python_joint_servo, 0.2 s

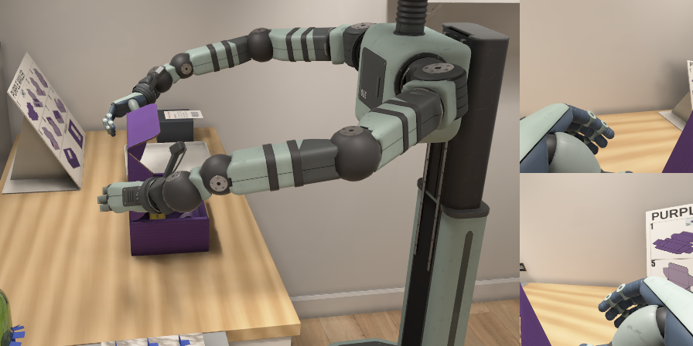R joints 81 47 85 58 14 -34 -35, 678 -223 976, 2 87 -50, 100 -1 1, 40, tips 13 14 105, 17 66 105, 3 66 105, -11 66 102. L joints 78 42 93 57 20 -30 -40, 684 183 978, -1 -87 -50, -100 2 -2, 40, tips 13 -13 104, 17 -66 105, 3 -65 105, -11 -66 102. Torso joints 744. Base. Camera 691 1383 1530, -20 -90 -39, -98 20 3
right.servo_j([1.412, 0.812, 1.486, 1.006, 0.244, -0.589, -0.613])
right.gripper.move(0.040)
right.move_thumb(0.013, 0.014, 0.105)
right.move_index(0.017, 0.066, 0.105)
right.move_middle(0.003, 0.066, 0.105)
right.move_ring(-0.011, 0.066, 0.102)
left.servo_j([1.369, 0.737, 1.616, 0.994, 0.355, -0.531, -0.697])
left.gripper.move(0.040)
left.move_thumb(0.013, -0.013, 0.104)
left.move_index(0.017, -0.066, 0.105)
left.move_middle(0.003, -0.065, 0.105)
left.move_ring(-0.011, -0.066, 0.102)
torso.move(0.744)
base.move(0.000, 0.000, 0.000)

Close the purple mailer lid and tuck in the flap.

right.servo_j([1.412, 0.809, 1.484, 0.995, 0.242, -0.604, -0.616])
right.move_thumb(0.013, 0.014, 0.104)
right.move_index(0.017, 0.067, 0.106)
left.servo_j([1.368, 0.742, 1.618, 1.004, 0.355, -0.524, -0.694])
left.move_middle(0.003, -0.066, 0.105)
left.move_ring(-0.010, -0.066, 0.102)
